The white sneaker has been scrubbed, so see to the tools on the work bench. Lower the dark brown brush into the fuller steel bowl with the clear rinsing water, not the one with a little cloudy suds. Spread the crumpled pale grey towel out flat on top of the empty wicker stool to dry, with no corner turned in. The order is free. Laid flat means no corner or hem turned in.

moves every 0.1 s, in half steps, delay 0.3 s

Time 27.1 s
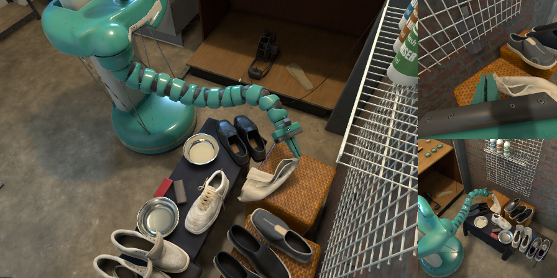C556 R574740388541545420411499454003e498725460

R535532516501476497500
R530532514500478500500
R529530512500478500500
R528532511500478500500
R529530512500478500500
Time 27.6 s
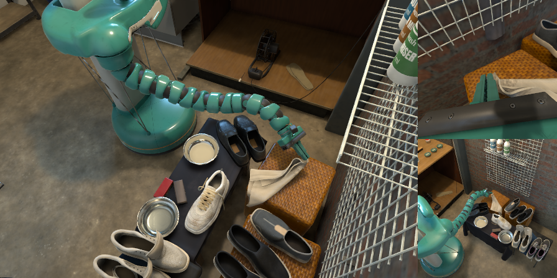C556 R585751392557547432423500436003e497729456

R528530515502478499500
R527530513501478497500
R524528512499480498500
R522518509500482500500
R513510504
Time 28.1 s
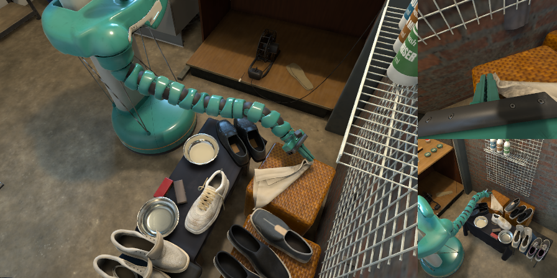C556 R593760396568547444437500423003e497730451

hold
R501498502500498500500
hold
hold
R498496501
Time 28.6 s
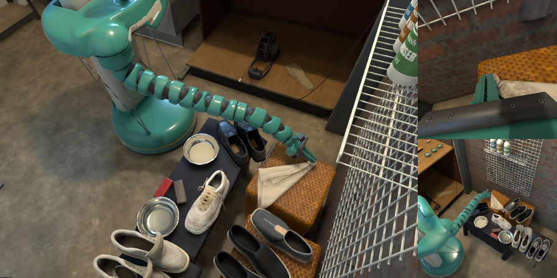C556 R598766398574547452446500416003e498727448

hold
hold
hold
hold
hold
